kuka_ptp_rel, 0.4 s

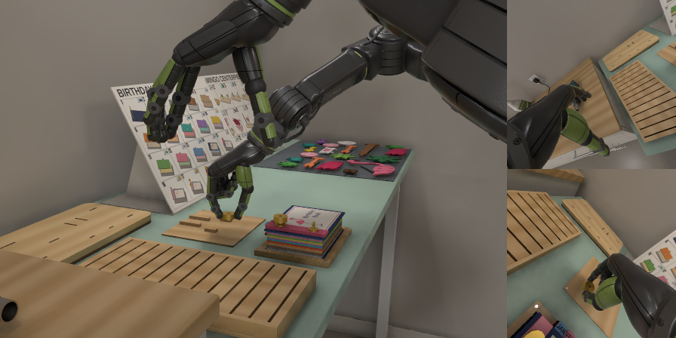R joints 106 33 -120 98 -116 48 -111, 567 -120 29, 0 0 -100, 98 19 0, 9, tips 15 29 124, 16 62 125, 6 44 68, -10 41 60, -21 40 55. L joints 113 60 -83 116 82 -88 56, 457 240 240, 0 0 -100, -100 0 0, 96, tips 15 12 123, 21 -106 124, 4 -106 125, -13 -107 122, -28 -104 102. Torso joints 333. Base. Camera 261 763 331, 27 -93 -23, -96 -29 2

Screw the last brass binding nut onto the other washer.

R: PTP_REL {A1 8.44, A2 7.06, A3 1.06, A4 16.62, A5 4.73, A6 0.44, A7 -7.43}
R: GRIP(0.0)
R: SET_middle({middle_x 0.1, middle_y 0.1, middle_z -3.3})
R: SET_ring({ring_x 0.1, ring_y 0.9, ring_z -3.0})
R: SET_little({little_x -0.3, little_y 1.3, little_z -2.2})
L: PTP_REL {A1 -0.07, A2 0.00, A3 -0.04, A4 0.00, A5 -0.06, A6 0.07, A7 0.01}
